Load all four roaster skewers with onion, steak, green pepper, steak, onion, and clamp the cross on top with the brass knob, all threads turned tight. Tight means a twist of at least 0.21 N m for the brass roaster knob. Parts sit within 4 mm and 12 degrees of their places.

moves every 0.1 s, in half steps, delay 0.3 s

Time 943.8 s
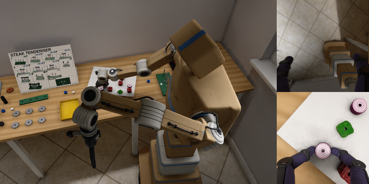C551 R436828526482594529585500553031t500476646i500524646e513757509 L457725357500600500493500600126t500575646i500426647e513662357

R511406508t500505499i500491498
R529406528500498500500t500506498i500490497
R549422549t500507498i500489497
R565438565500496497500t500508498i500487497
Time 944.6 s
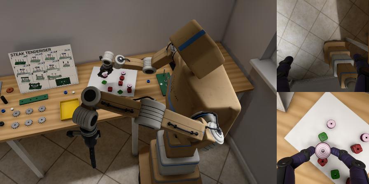C551 R449799540480594528583501555030t500476646i500523646e526764521 L457725357500600500493500600126t500575646i500426647e513662357

R591488569501506498500
R592490567501506498500
R593492565501506498500
R593494565501508498500
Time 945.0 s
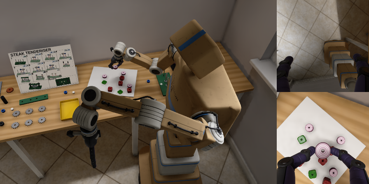C551 R467796555481594529584501554030t500477646i500523646e539769524 L457725357500600500493500600126t500575646i500426647e513662357

R596498565501508498500
R599498562501508498500
R596498558501508498500
R599498554501508498500
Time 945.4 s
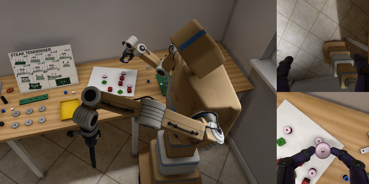C551 R487795570482594529587501550030t500477646i500523646e549772523 L457725357500600500493500600126t500575646i500426647e513662357

R603498552501510498500
R604498551502510497500
R604498546501508498500
R606498544501508498500
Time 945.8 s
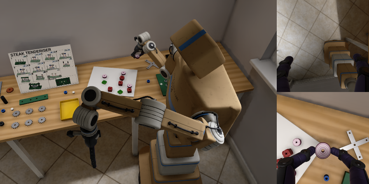C551 R508795582483594530589501545030t500477646i500523646e555774520 L457725357500600500493500600126t500575646i500426647e513662357

R608498541501510498500
R609498537500510497500
R610498535500510497500
R609498532501510498500
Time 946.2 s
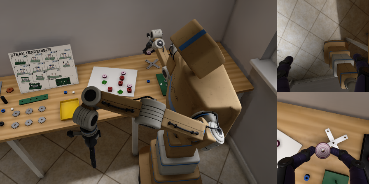C551 R530795592485594531592501539030t500477646i500523646e557774519 L457725357500600500493500600126t500575646i500426647e513662357

R610500528501510498500e506496516
R614500526502508497500e508494523
R612500525501508496500e514490529
R613498523500506497500e520488534
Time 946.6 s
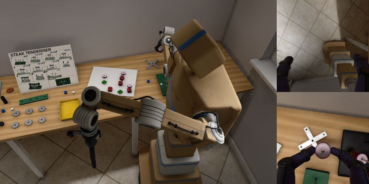C551 R553795599487594532594502533030t500477646i500523646e558773522 L457725357500600500492500600126t500575646i500426647e513662357

R613500520501504498500
R614500519501504498500
R615500517
R613502513
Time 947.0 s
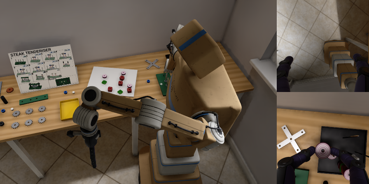C551 R577795604489594533596501529030t500477646i500523646e561771530 L457725357500600500492500600126t500575646i500426647e513662358

R606502508
R586502506
R564500503
R534500500
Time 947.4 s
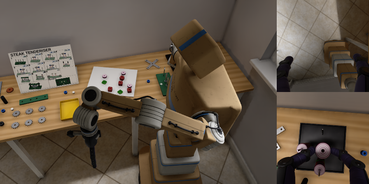C551 R600796607489594533596501529030t500477646i500523646e569766538 L458725357500600500492500600126t500575646i500426647e513662358

R513498499t500508498i500488496
Rt500507498i500489497
R504498498t500504499i500494498
hold
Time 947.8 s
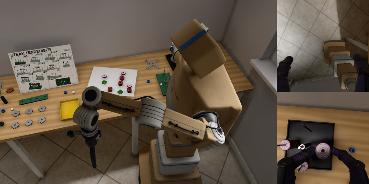C551 R608796608490594533596500528030t500477646i500523646e573763541 L458725357500600500492500600126t500575646i500426647e513663358

R504500498
R504502501
R503508500
R503514500
R502522497
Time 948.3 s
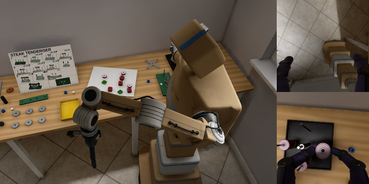C551 R609797608490594533596500528031t500476646i500524646e573764541 L458725357500600500493500600126t500575646i500426647e513663358

R502528497
R502542497
R503558500
R503570500
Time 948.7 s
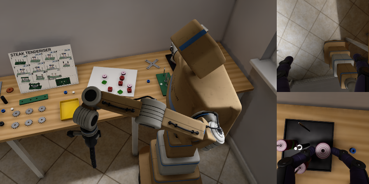C551 R609801608490594533596500528031t500476646i500524646e572764540 L457725357500600500492500600126t500575646i500426647e513663358

R502570497t500506498i500492498
R502570497t500505499i500493499
R501564498t500506498i500491498
R501548498t500507498i500490497
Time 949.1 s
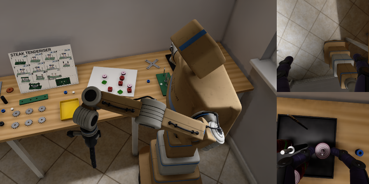C551 R609815608490594533596500528031t500476646i500523646e570765539 L457725357500600500492500600126t500575646i500426647e513662358

R502532497t500506499i500492498
R502514497t500502500i500497500
R501502498t500499500i500501500
Rt500497500i500503500
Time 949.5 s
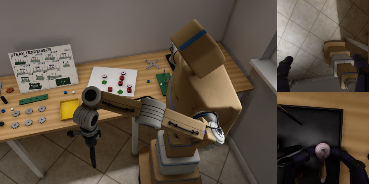C551 R609827608490594533596500528031t500476646i500523646e570765539 L458725357500600500493500600126t500575646i500426647e513662358

Rt500496500i500504500
hold
hold
Ri500502500
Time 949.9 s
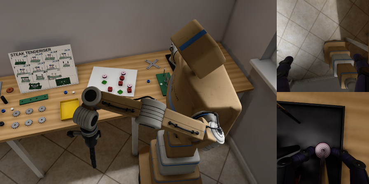C551 R609829608490594533596500528035t500474646i500525646e570765539 L457725357500600500492500600126t500575646i500426647e513663358

Rt500499500i500502500
hold
Rt500499500
hold
Ri500501500
hold
hold
R502500497
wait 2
R500476497
R500450497
R501422498
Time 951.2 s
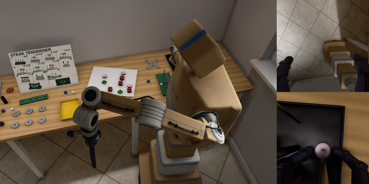C551 R609829608490594533596500528041t500471646i500528646e570765539 L457725357500600500492500600126t500575646i500426647e513662358

R503404500
R503392500
R497392498
R470410498499504502500
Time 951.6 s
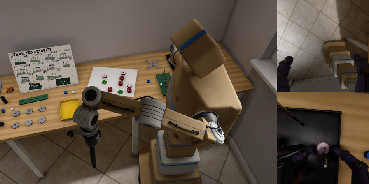C551 R609817608491594533596500528041t500471646i500529646e570766538 L457725357500600500492500600126t500575646i500426647e513662358

R437438495499508502500
R412470493499512502500
R398494489499514502500e464526460
R392506488500512503500
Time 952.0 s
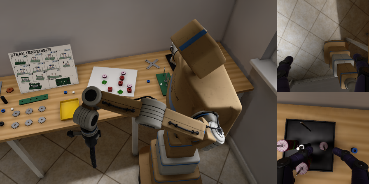C551 R604796608492594533597499526041t500471646i500529646e570766537 L458725357500600500492500600126t500575646i500426647e513663358

R391508485500508503500
R392512480500506503500
R396514478500504503500
R396516478
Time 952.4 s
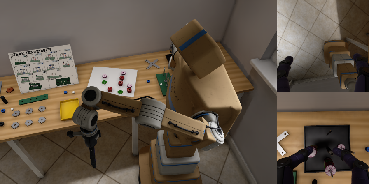C551 R585795606495594534598499518041t500471646i500529646e565770530 L457725357500600500492500600126t500575646i500426647e513663358

R395516476
R391516470
R394512470
R397512469
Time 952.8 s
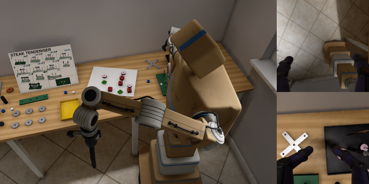C551 R558799601496594534599499514041t500471646i500529646e565774521 L457725357500600500492500600126t500575646i500426647e513662358

R398510465499502502500
R397508462
R397506459
R398504458500502503500
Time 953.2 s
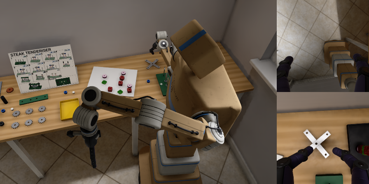C551 R535802595496594534599499514041t500471646i500529646e567774521 L457725357500600500493500600126t500575646i500426647e513662358

R397504455500504503500
R400506455499506502500
R400508452499510502500
R401508450498512503500
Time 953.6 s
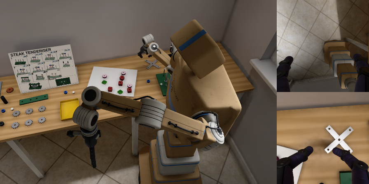C551 R512804586497594535599499512041t500471646i500529646e563771528 L457725357500600500492500600126t500575646i500426647e513662358

R405512448500516503500
R413520449500518503500
R423530456499518502500
R447538468499512502500
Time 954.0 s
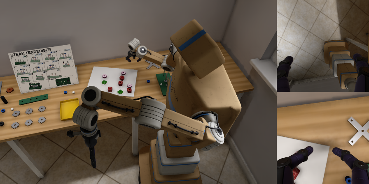C551 R493807577499594534600499506041t500471646i500529646e554769533 L457725357500600500492500600126t500575646i500426647e513662358

R475538483500506503500
R493524493
hold
hold
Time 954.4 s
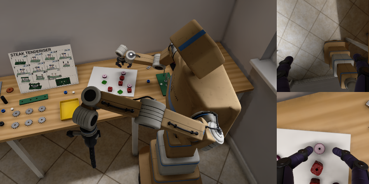C551 R476815568503594534600499493041t500471646i500529646e539766530 L457725357500600500493500600126t500575646i500426647e513662357

hold
R501512498
R501528498
R501536498
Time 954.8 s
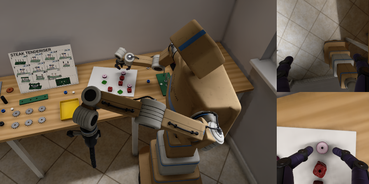C551 R475817567503594535600500492041t500471646i500529646e539766530 L457725357500600500492500600126t500575646i500426647e513662357

R501538498
R501530498
R502520497
hold
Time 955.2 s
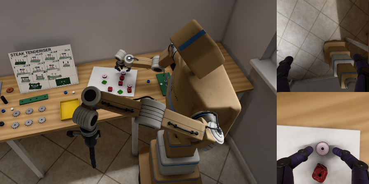C551 R475824567503594534600500492041t500471646i500529646e538767527 L457725357500600500493500600126t500575646i500426647e513662357

hold
R503498500
Rt500505500i500496500
hold
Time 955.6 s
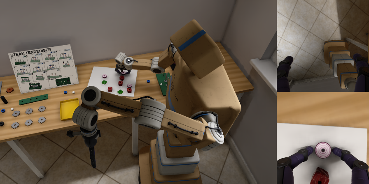C551 R475828567502594534600500492041t500471646i500529646e537768526 L457725357500600500493500600126t500575646i500426647e513662357

Rt500505500i500496500
Rt500505500i500496500
Rt500505500i500496500
Rt500502499i500497499
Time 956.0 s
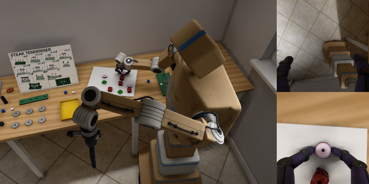C551 R475828567502594535600500493035t500474646i500526646e537768526 L457725357500600500492500600126t500575646i500426647e513662357

Rt500505498i500492498
Rt500509497i500486496
Rt500510497i500486496
Rt500510497i500486496
hold
Rt500510497i500486496
hold
R503494500
R503474500
R506450502t500508498i500488497
R518428510500502500500t500507498i500490497
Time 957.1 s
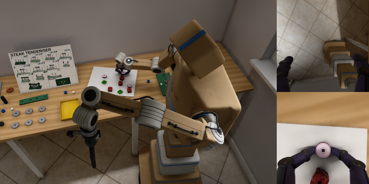C551 R475828567502594535600500493030t500477646i500523646e537768526 L457725357500600500493500600126t500575646i500426647e513662358

R533416523t500508498i500488497
R556432542498506499500t500509497i500486496
R578450557498508499500t500510497
R589464562500510500500
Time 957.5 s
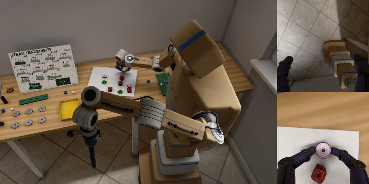C551 R477817569502594535600501492030t500477646i500524646e541766531 L457725357500600500493500600126t500575646i500426647e513662357

R591472561501514498500
R594480561501516498500
R594486558501518498500
R596490555501522498500
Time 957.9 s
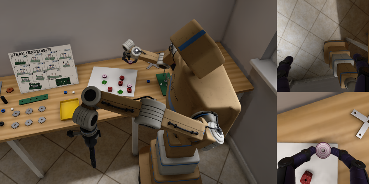C551 R491808580503594534599501487029t500477646i500523646e550767535 L457725357500600500492500600126t500575646i500426647e513662357

R600494553501524498500
R599492550501526498500
R599488547501528498500
R603482545501530498500
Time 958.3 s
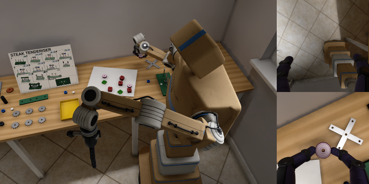C551 R514805594509594533596501472029t500477646i500523646e562766538 L457725357500600500492500600126t500575646i500426647e513662357

R605478542501534498500
R603474538501536498500
R600474535501538498500
R596476530500540497500
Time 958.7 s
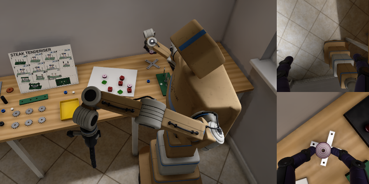C551 R535802604515594530588501452029t500477646i500523646e570765540 L457725357500600500492500600126t500575646i500426647e513662357

R594480526500540497500
R590484524501540498500
R587488522501540498500
R585492518501540498500
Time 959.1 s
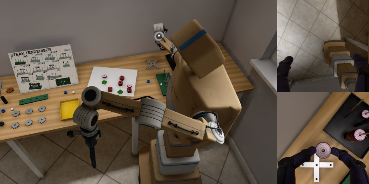C551 R556798612524594524571500430029t500477646i500523646e575760544 L457725357500600500492500600126t500575646i500426647e513662358

R583494517501540498500
R577496515501538498500
R571498513501534498500
R556500510501528498500
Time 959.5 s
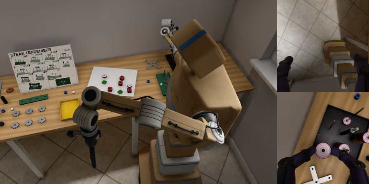C551 R573796616529594517550500414029t500477646i500523646e578757547 L457725357500600500492500600126t500575646i500426647e513662357

R546498508501522498500
R525498503
R508496499501504498500t500506498i500490497
Rt500504499i500494498
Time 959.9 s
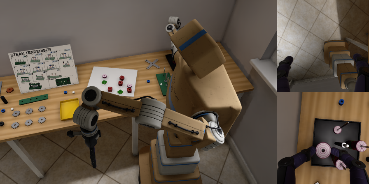C551 R589796619533594509525500403029t500477646i500523646e579752552 L457725357500600500492500600126t500575646i500426647e513662358

R501496498500500500500
hold
hold
R498500499
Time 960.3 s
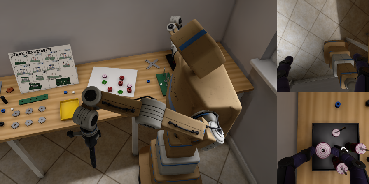C551 R591796619534594508521500402030t500477646i500524646e579752552 L457725357500600500492500600126t500575646i500426647e513663358

R494502498
R497508498
R500514497
R502520497
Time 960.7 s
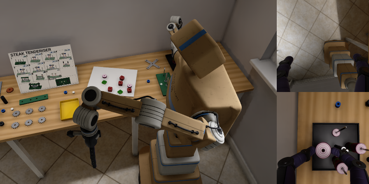C551 R590797620534594508522500402031t500477646i500524646e578752552 L457725357500600500492500600126t500575646i500426647e513662358

R502526497
R501542498
R501556498e475516490
R501564498i500492498e475514490
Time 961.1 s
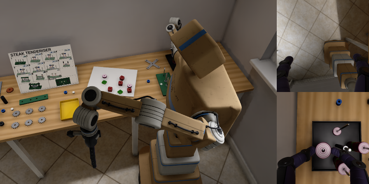C551 R590801620534594507522500402031t500477646i500524646e576754551 L457725357500600500493500600126t500575646i500426647e513662358

R504572498t500506499i500491498
R502572497t500507498i500489497
R501564498t500508498i500488497
R501548498t500509497i500487496
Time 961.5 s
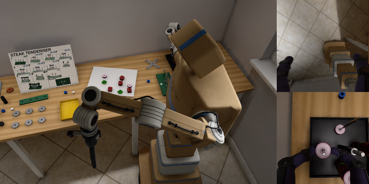C551 R590812620534594507522499402031t500477646i500524646e572756550 L457725357500600500493500600126t500575646i500426647e513662357

R501530498t500507498i500490497
R502516497t500502499i500497499
Rt500499500i500501500
Rt500496500i500503500
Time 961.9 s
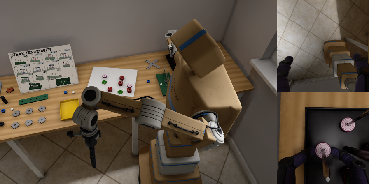C551 R590827620534594507522500402030t500477646i500523646e566755552 L457725357500600500493500600126t500575646i500426647e513662357

Rt500495500i500504500
Ri500503500
hold
Rt500498501
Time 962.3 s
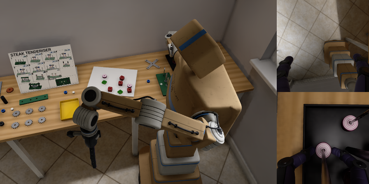C551 R590829619533594508522500402034t500475646i500526646e566755552 L457725357500600500492500600126t500575646i500426647e513662357

Ri500502501
hold
Ri500502500
hold
Rt500498500
R504494498
R504474498
R503448500t500498500i500499500
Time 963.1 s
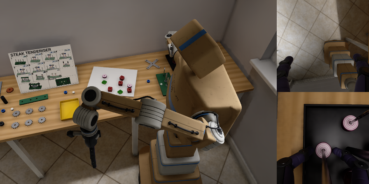C551 R590829620533594508522500402040t500473646i500529646e566755551 L457725357500600500492500600126t500575646i500426647e513662357

R501422498t500499500
R502400497t500501500
R502388497t500501500
R497390498498498499500i500501501
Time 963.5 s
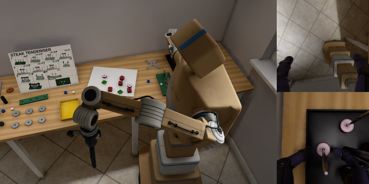C551 R590822620533594508522500402042t500470646i500529646e567756550 L457725357500600500493500600126t500575646i500426647e513662357

R476410496497488500500t500504499i500495499
R453440494496476502500t500501500i500500501e517496500
R438468491499466502500t500504499i500495499e499510492
R434490490499462502500t500499501i500500501e486516488
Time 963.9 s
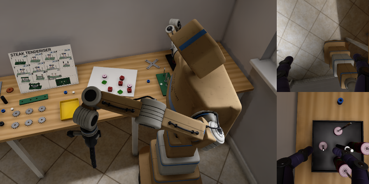C551 R589799620534594509524501403041t500471646i500529646e576754551 L458725357500600500492500600126t500575646i500426647e513662357

R429500490498462503500
R428502488498462503500
R423506485498460503500i500501500
R421508481498462503500
